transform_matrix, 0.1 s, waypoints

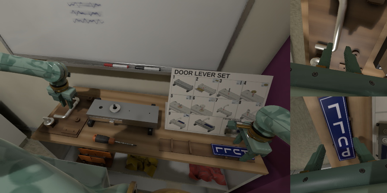R 402 -552 56, 0 -1 -100, 100 0 0, 63. L 501 251 79, 1 16 -99, -6 -99 -16, 27. Base. Camera 105 -202 584, 72 10 -69, 15 -99 1
right matrix: 0.000 1.000 0.003 0.402 1.000 0.000 -0.009 -0.552 -0.009 0.003 -1.000 0.056; gripper: 0.063
left matrix: 0.998 -0.058 0.010 0.501 -0.059 -0.986 0.158 0.251 0.001 -0.159 -0.987 0.079; gripper: 0.027
base: 0.000 0.000 0.000

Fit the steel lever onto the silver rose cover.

right matrix: 0.000 1.000 0.004 0.403 1.000 0.000 -0.007 -0.551 -0.007 0.004 -1.000 0.057
left matrix: 0.999 -0.050 0.011 0.502 -0.051 -0.984 0.168 0.261 0.002 -0.168 -0.986 0.051
